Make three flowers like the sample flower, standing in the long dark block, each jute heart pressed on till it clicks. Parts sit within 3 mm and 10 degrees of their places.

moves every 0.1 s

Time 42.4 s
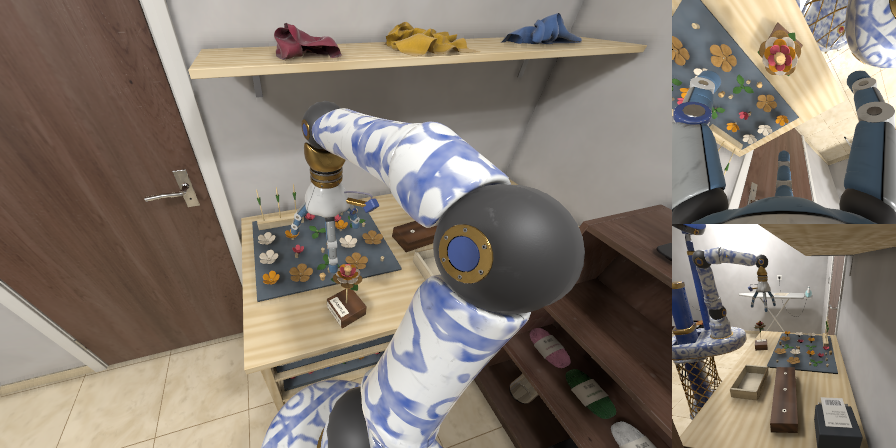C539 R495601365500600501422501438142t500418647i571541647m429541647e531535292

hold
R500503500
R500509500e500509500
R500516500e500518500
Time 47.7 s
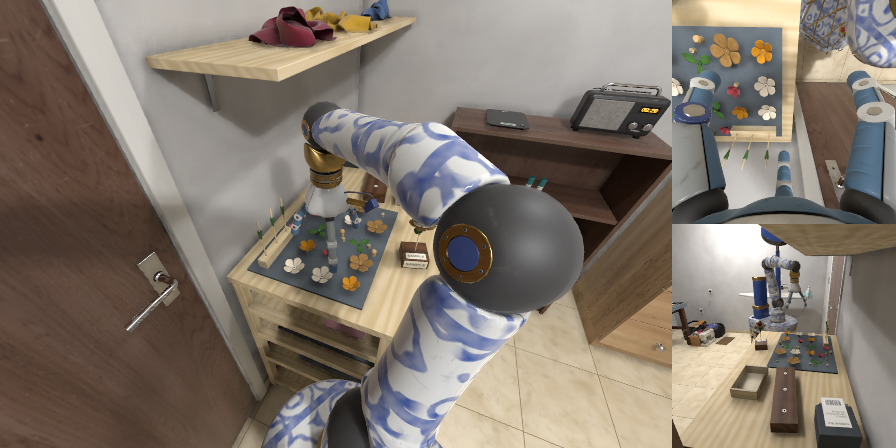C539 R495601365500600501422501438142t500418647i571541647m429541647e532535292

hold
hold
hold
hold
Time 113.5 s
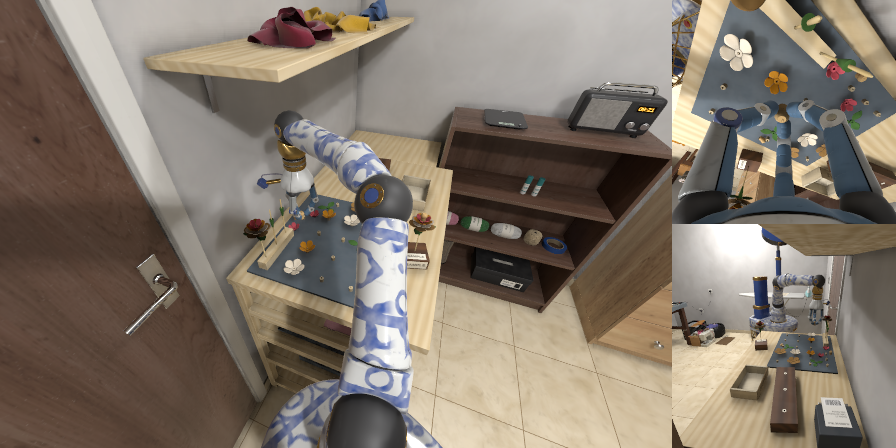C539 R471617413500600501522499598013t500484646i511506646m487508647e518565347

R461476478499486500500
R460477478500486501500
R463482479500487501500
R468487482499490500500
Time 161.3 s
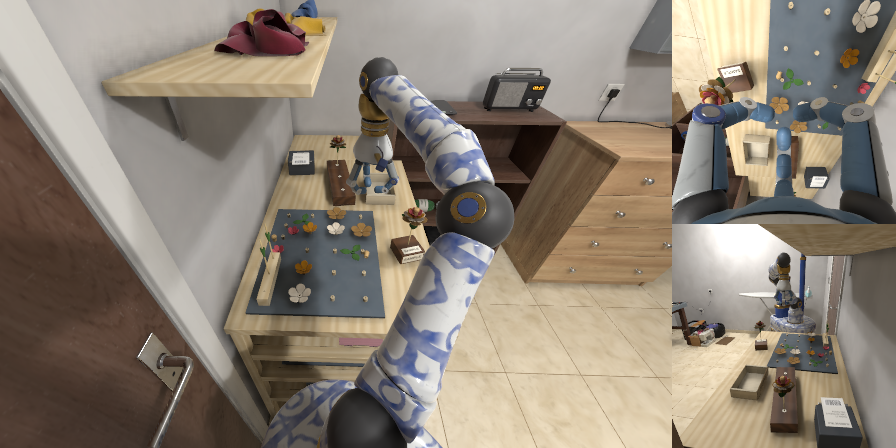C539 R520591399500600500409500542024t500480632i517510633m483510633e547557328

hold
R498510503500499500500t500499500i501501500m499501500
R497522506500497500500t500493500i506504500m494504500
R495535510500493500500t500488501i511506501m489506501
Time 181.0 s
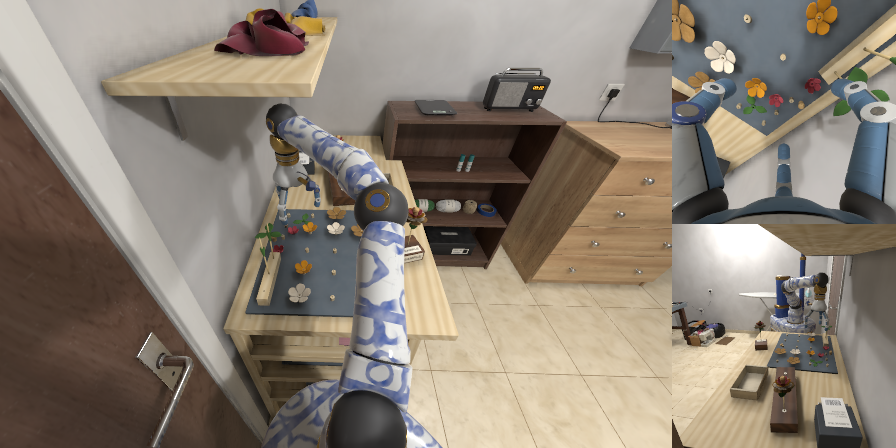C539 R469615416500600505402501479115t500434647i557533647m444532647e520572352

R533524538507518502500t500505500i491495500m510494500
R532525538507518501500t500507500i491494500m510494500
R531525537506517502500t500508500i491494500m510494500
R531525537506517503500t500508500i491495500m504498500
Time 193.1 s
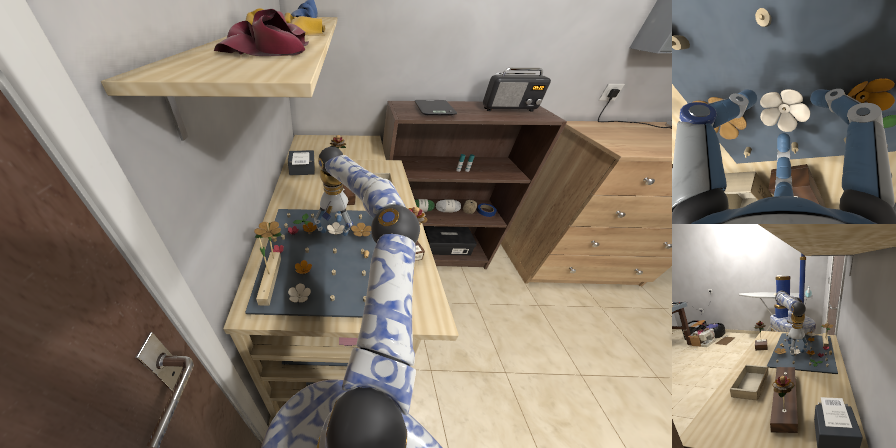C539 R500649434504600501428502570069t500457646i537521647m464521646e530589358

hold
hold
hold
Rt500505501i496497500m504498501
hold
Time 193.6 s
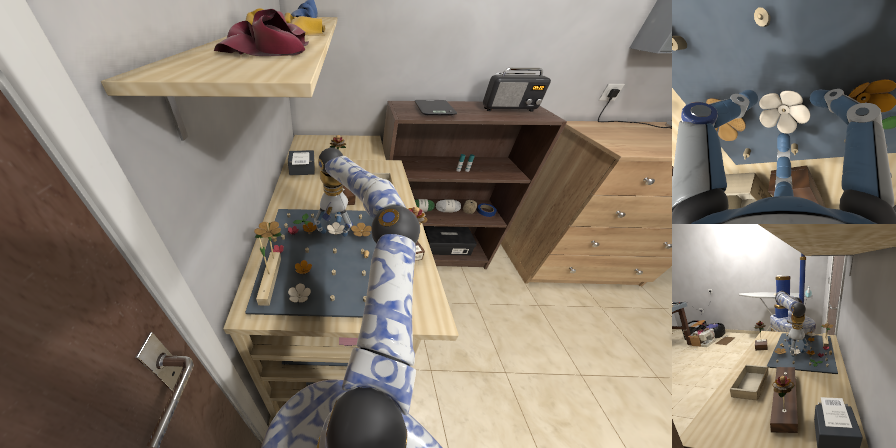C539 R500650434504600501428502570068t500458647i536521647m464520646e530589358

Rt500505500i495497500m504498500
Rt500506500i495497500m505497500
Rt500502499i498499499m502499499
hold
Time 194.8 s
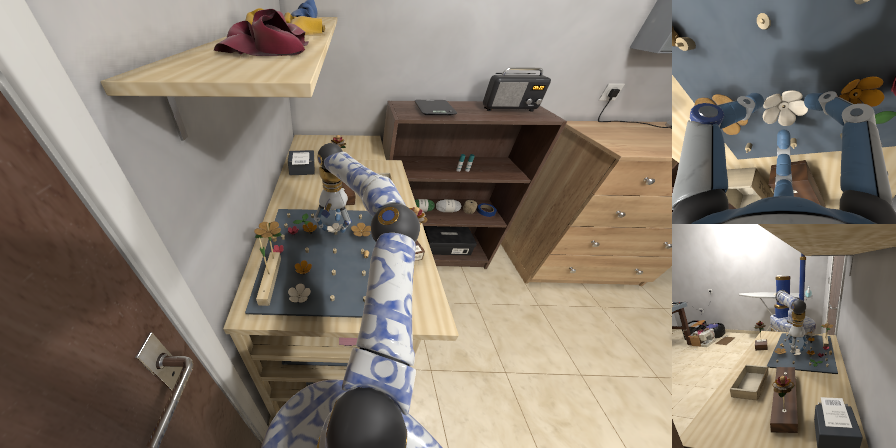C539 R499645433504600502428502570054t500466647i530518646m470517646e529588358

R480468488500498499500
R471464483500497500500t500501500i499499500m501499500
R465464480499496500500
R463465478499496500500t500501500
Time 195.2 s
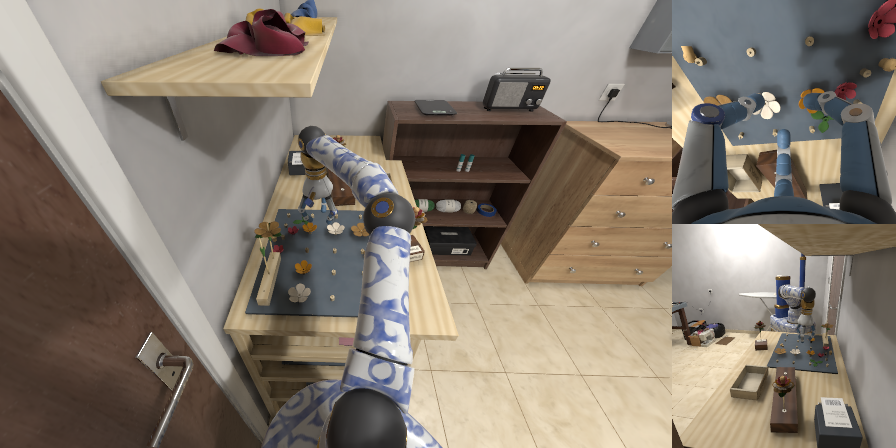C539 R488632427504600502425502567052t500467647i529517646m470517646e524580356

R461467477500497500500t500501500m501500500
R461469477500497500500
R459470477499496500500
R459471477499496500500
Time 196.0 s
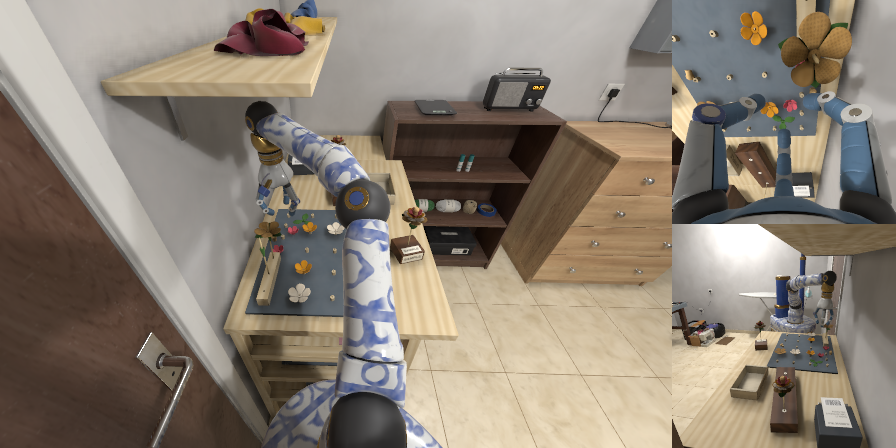C539 R462613411505600502420502560051t500467647i529516646m471517646e511570351

hold
R512507507500501500500t500498500i501501500m499500500
R525514514t500493500i505503500m494503500
R535520520500502501500
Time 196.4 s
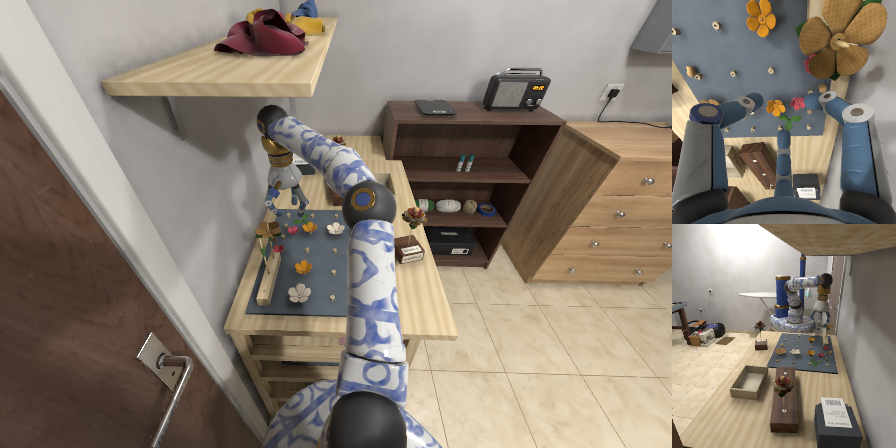C539 R467616414505600502421503561054t500465647i530517646m470517646e514571352

R539524523500504501500
R541527525500504501500
R541528525500504501500
R541529524500504501500
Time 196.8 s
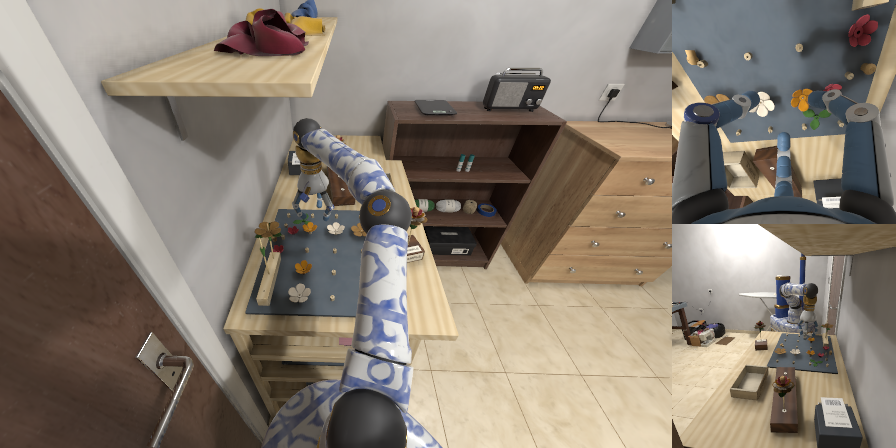C539 R487628426503600501425501566063t500460647i534519646m465520646e523578355

R539529523500504501500
R531526518500503500500
R521521512500502500500
R512514507
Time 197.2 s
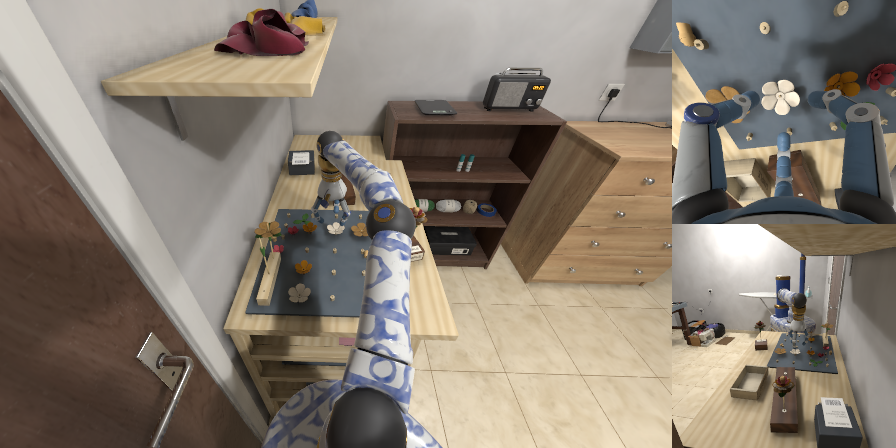C539 R499639433502600500428501569063t500460647i534519646m465520646e527585358

R506508503
hold
R500501500
hold
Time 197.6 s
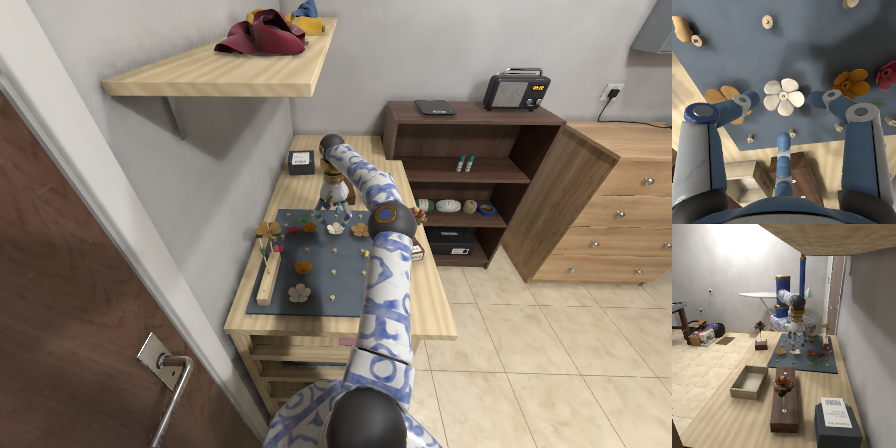C539 R499640433502600501428501569063t500460647i534519646m465520646e527587358

hold
R500512500500502499500
R501523500501503498500
R501523500501502498500
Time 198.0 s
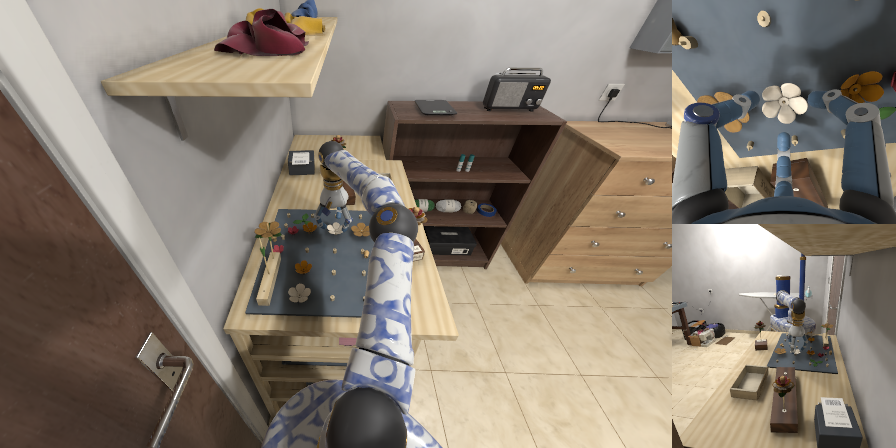C539 R500647434504600501430502571063t500460647i534519646m465520646e528588358

R501515499500501499500
R500509499
R500504500
R500501500
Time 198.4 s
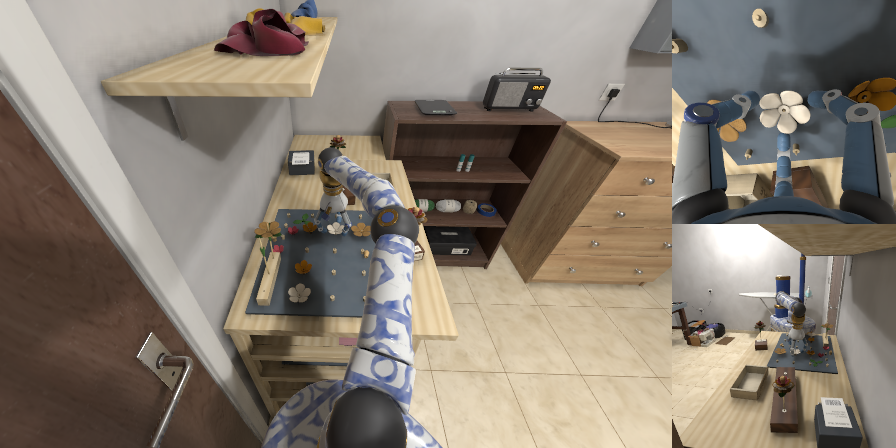C539 R500650434504600501430502571063t500460647i534519646m465520646e529590359

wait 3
Rt500505500i496498500m504498500
hold
Rt500505500m504498500
Rt500499500i497498500m504498500
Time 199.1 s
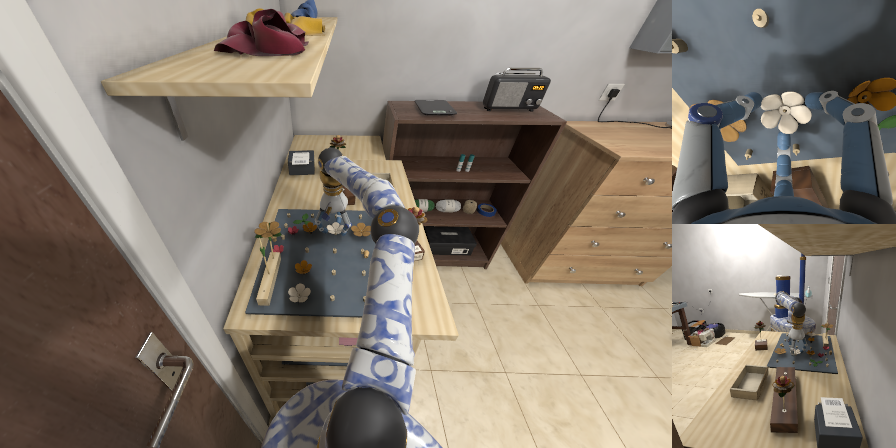C539 R500650433504600501430502571056t500464647i531518646m468518646e529590359

Rt500501500i499500500m501499500
hold
R500499500
R500498500
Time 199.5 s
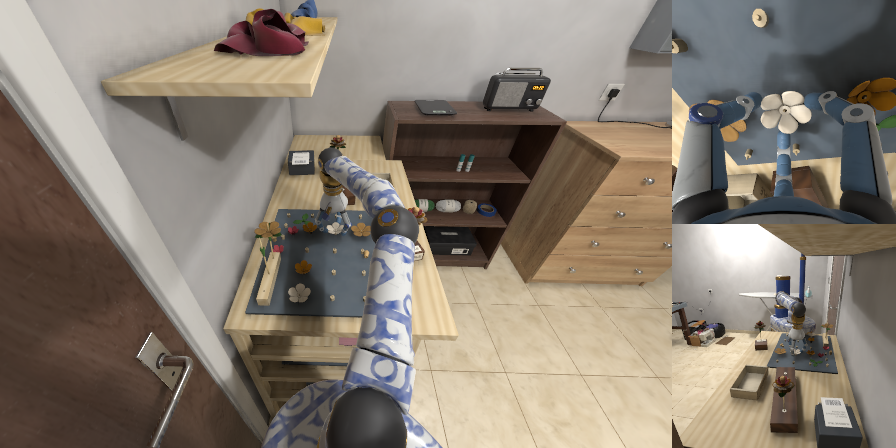C539 R500650433504600501430502571055t500464647i530517646m469518647e529590359

R500496500m501500500
R500493500t500502500i499499500m502500500
R496486498m501499500
R489475494500499500500t500502500m502499500
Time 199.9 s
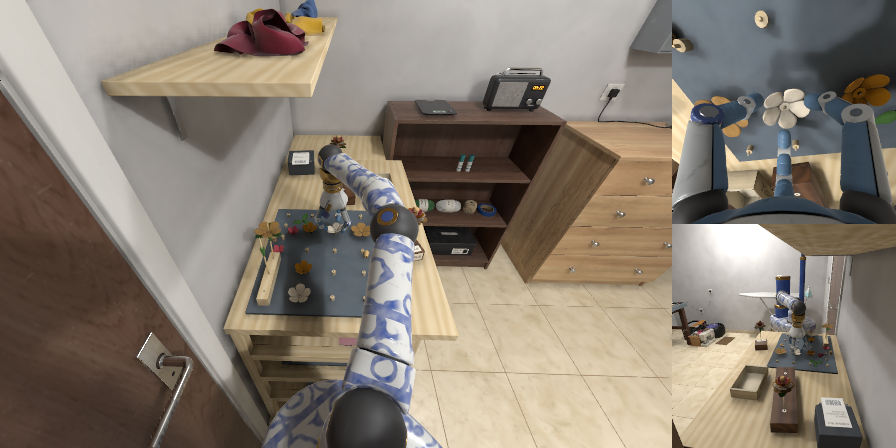C539 R499647433504600501430502571053t500466647i529517646m470518647e528588358

R480467488500498500500
R471464483500497500500t500502500i499499500
R465464480500496500500t500501500
R463466478500495500500
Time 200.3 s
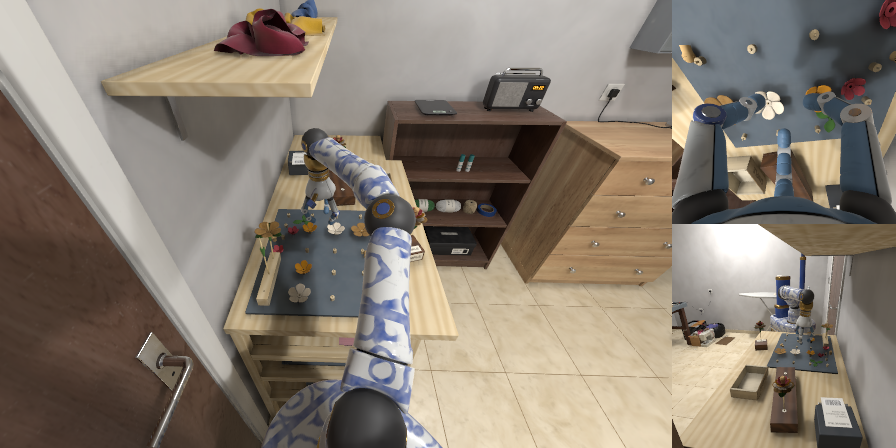C539 R490634428504600502428502569050t500467647i529516646m471517646e524580356

R461468477500495500500
R471477483499497500500
R487490492
hold
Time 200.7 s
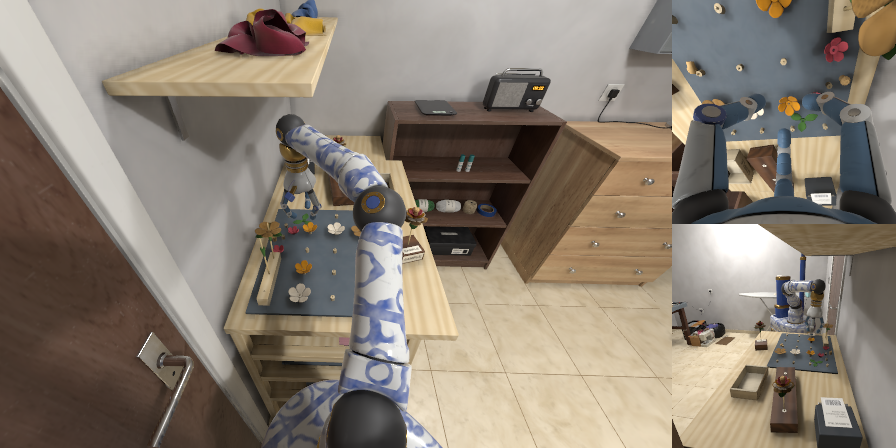C539 R476622420505600502424503565050t500468647i528516646m472517646e519575354

hold
hold
R507504504t500498500i502501500m498501500
R516508510500501500500t500493500i506504500m494503500
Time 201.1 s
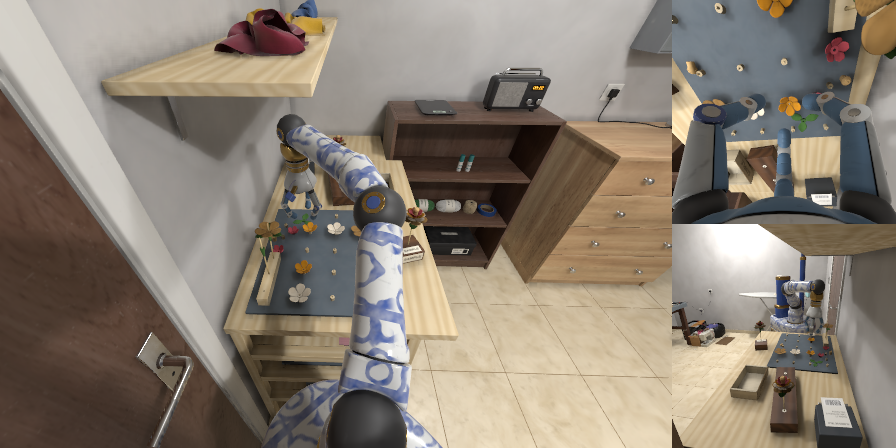C539 R477623420504600501424503565050t500467647i528516646m471517646e520575354

R526514516500503501500
R533519519500504501500
R535522520500504501500
R533523520500504501500
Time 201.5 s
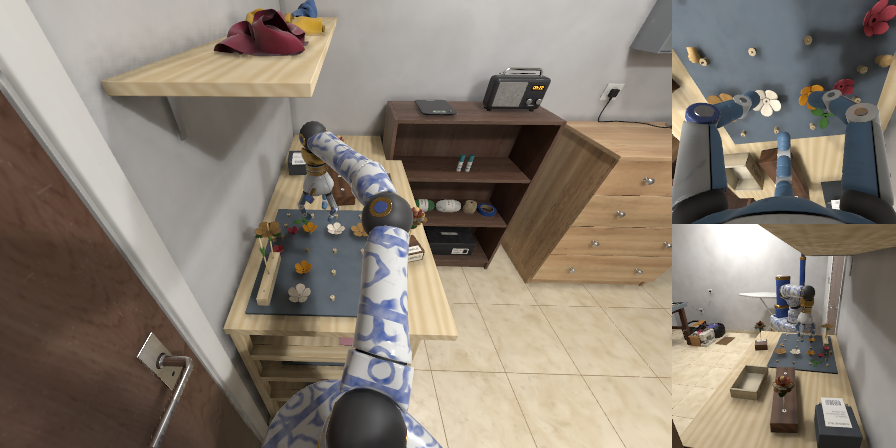C539 R488629427503600501427502568063t500461647i534520646m466520647e524580356

R527523516500503501500
R520521511500502500500
R511515507500502500500
R505508503
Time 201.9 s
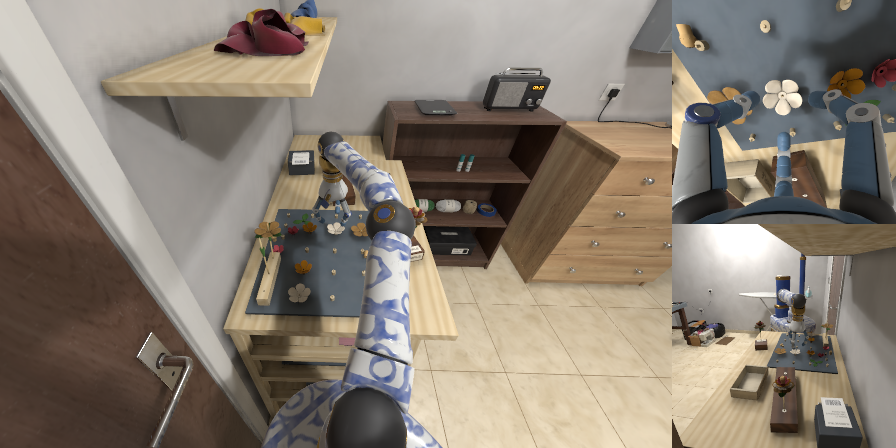C539 R499639433502600500429501571063t500461647i534520646m466520647e526586358

R501504500
hold
hold
R500499500
R500500500
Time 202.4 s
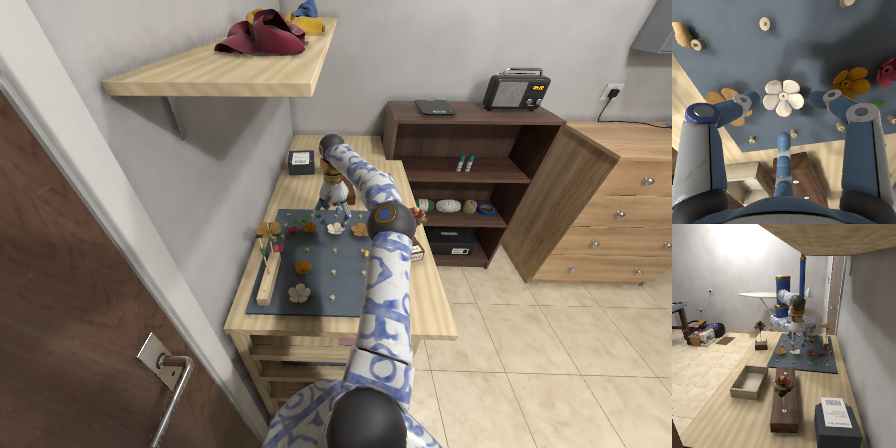C539 R499640433502600500430501571063t500461647i534520646m466520647e527587358

R500504500500503499500
R501509500501507499500
R501514500501510499500
R501516499501511498500
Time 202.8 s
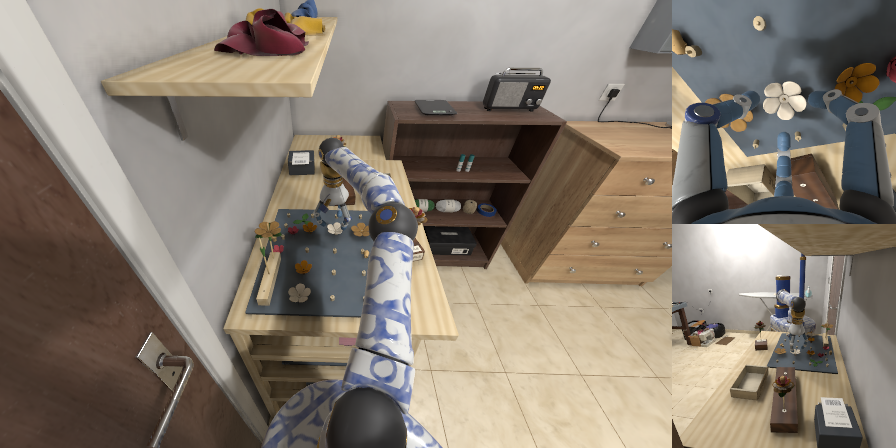C539 R500644433503600501437501577063t500461647i534520646m466520647e528587358

R500515499500507499500
R500512499
R500508500
R500505500
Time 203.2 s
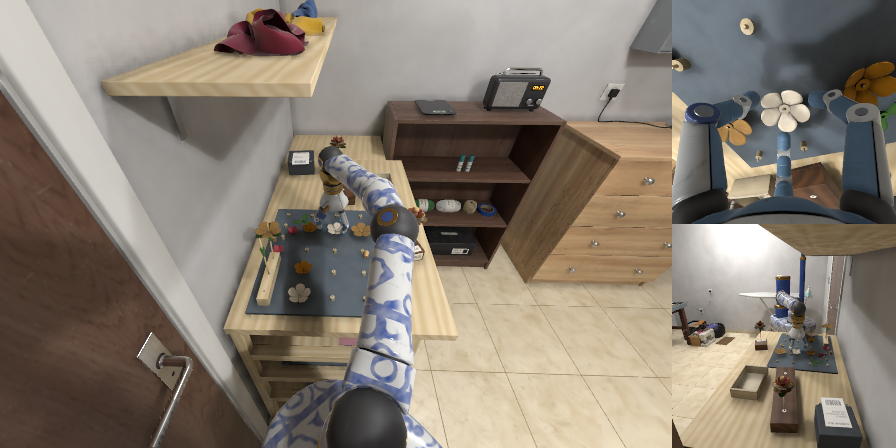C539 R500649433504600500442502581063t500461647i534520646m466520647e529589358

hold
hold
hold
Rt500503500i498499500m502499500
Rt500506500i496498500m504498500
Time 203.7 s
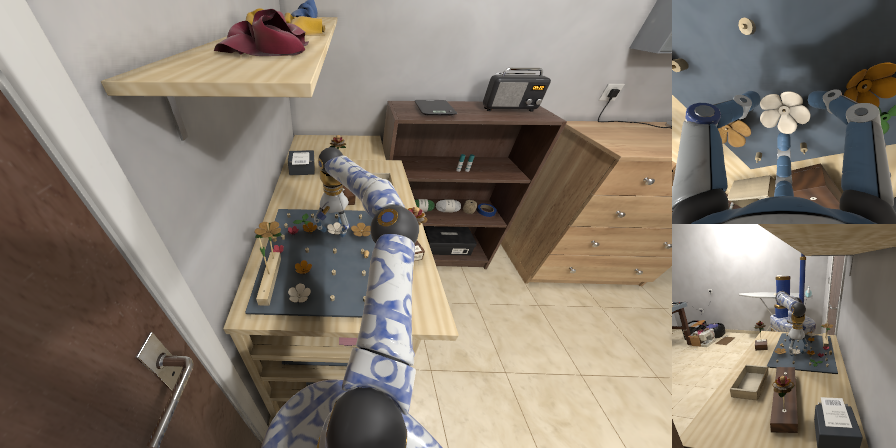C539 R500650433504600501442502581061t500462647i533519646m466519647e529589359

hold
Rt500502500i496498500m504497500
Rt500500499i496498501m499500500
Rt500503499i500499500m501499499
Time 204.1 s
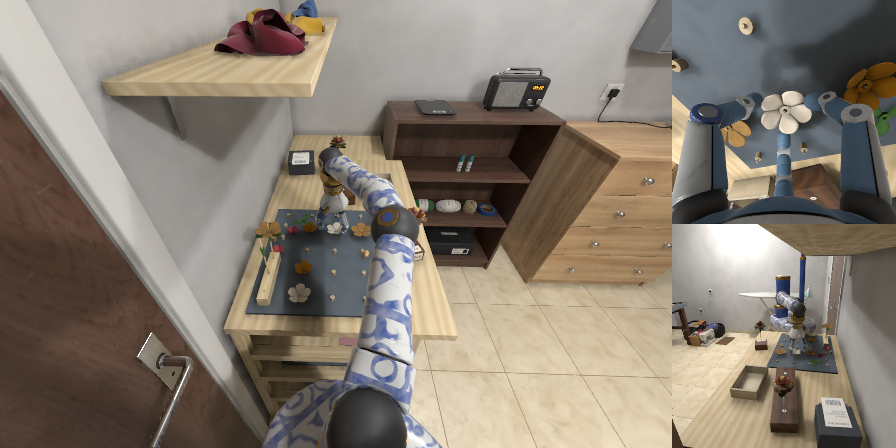C539 R500650433504600501442502581055t500465647i529517647m468518647e529589358

hold
Rm502499500
hold
Rt500501500i497499500m503498500
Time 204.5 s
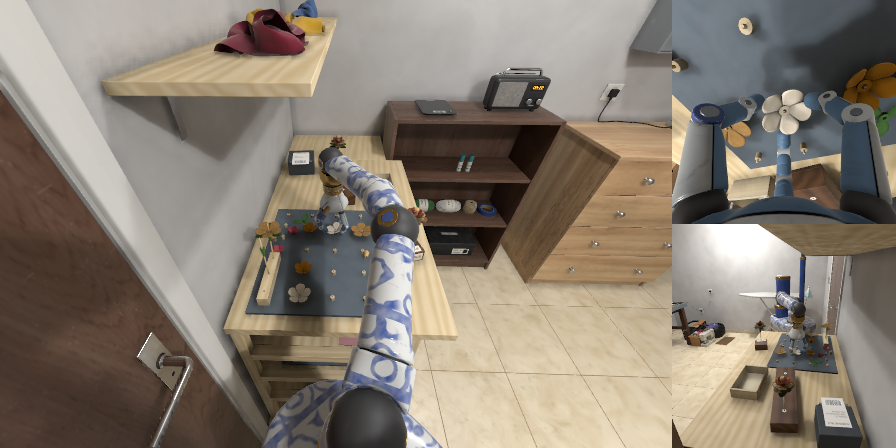C539 R500650433504600501442502581052t500467646i530517646m470517646e529589359

Ri499500500m501500500
Ri499500500
Rt500498500i501501500m498501500
Rt500494500i504502500m496502500
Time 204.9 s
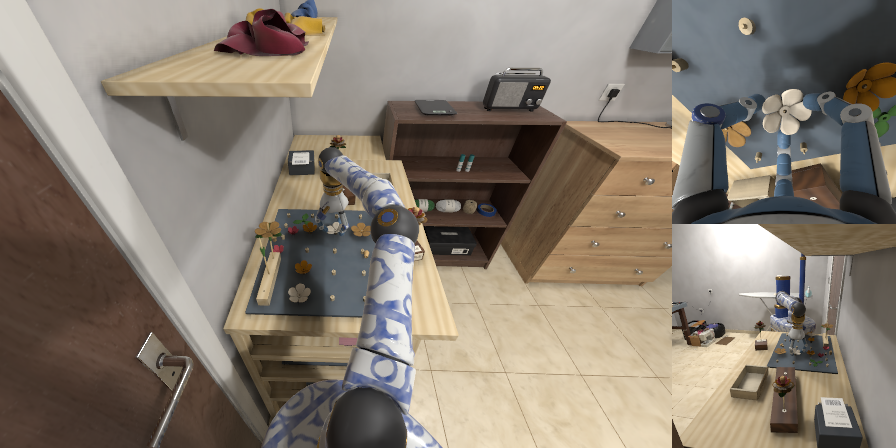C539 R500650433504600501442502581052t500467646i529517646m470517646e529589359

Rt500492500i506503500m495503500
Ri505503500
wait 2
Rm499500500
hold
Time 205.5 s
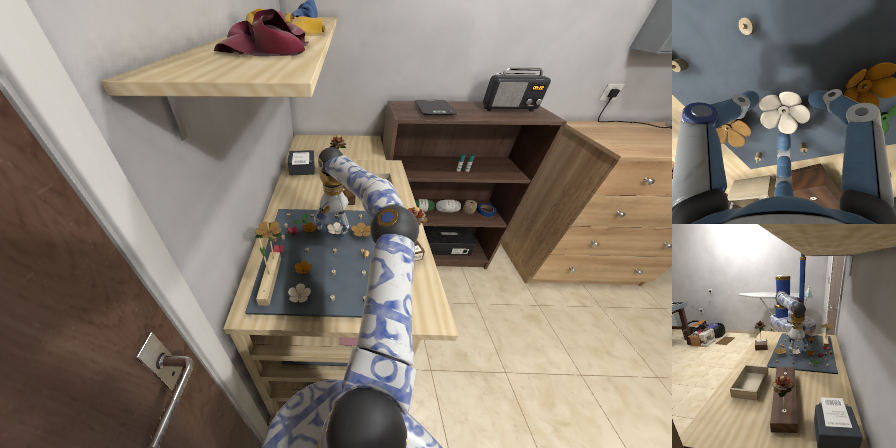C539 R500650433504600501442502581064t500460646i535520646m465520646e529589359

hold
R502500501500497500500t500504500i496498500m504498500
R503499501500495500500
R502499501500496500500t500504500i496498500m504498500
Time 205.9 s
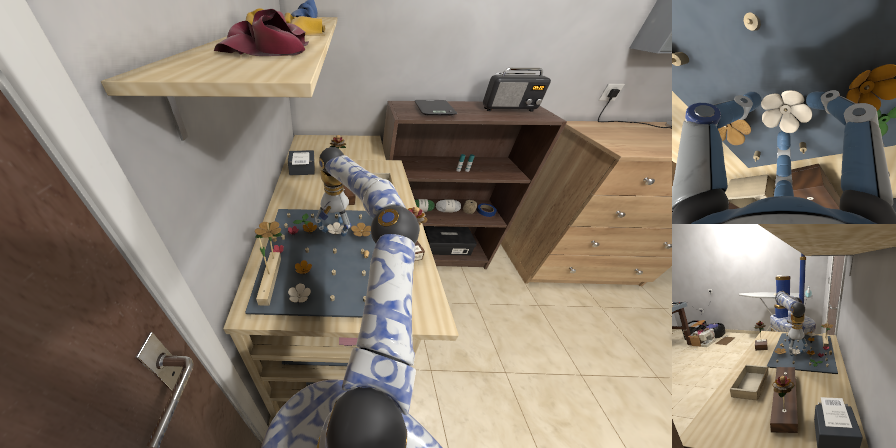C539 R501650433504600501438502578058t500463646i532518646m468518646e529589358

R501500500t500504500i496498500m504498500
Rt500501500i499499500m501499500
hold
Rt500499500
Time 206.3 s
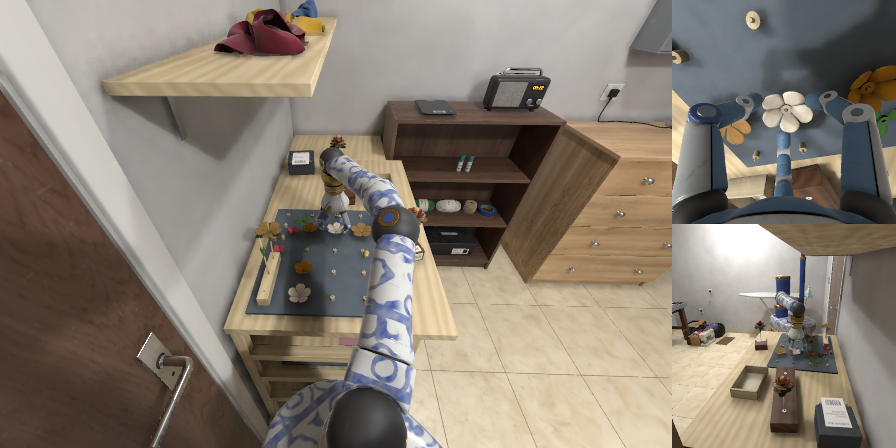C539 R501650433504600501437502578056t500464646i531518647m469518647e530589358

hold
hold
hold
R500499500
R500498500
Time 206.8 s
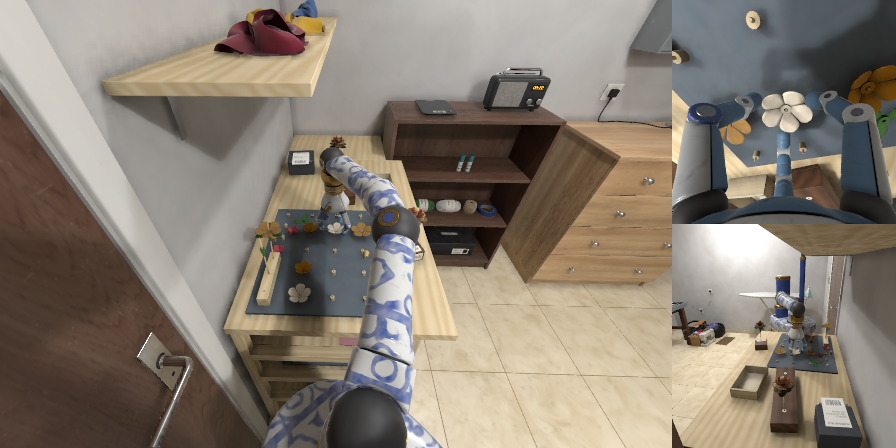C539 R501650433504600501437502578056t500464646i531518647m469517647e529589358

R500497500
R500494500
R498490499
R492481495500499500500
